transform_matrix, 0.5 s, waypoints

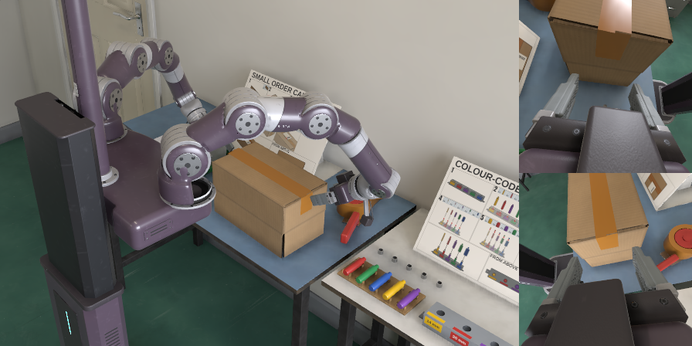R 475 -256 991, 1 81 -58, 100 -2 -1, 80. L 484 225 909, -2 -82 -57, -100 2 1, 80. Base. Camera -662 -1236 2014, 57 62 -54, 74 -67 0
right matrix: 0.017 1.000 0.007 0.475 0.579 -0.015 0.815 -0.256 0.815 -0.010 -0.580 0.991; gripper: 0.080
left matrix: -0.007 -1.000 -0.023 0.484 -0.572 0.022 -0.820 0.225 0.820 0.007 -0.572 0.909; gripper: 0.080
base: 0.000 0.000 0.000

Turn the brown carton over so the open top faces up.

right matrix: 0.015 1.000 0.008 0.472 0.578 -0.016 0.816 -0.259 0.816 -0.008 -0.578 0.992
left matrix: -0.009 -1.000 -0.022 0.481 -0.573 0.023 -0.819 0.223 0.819 0.005 -0.573 0.911
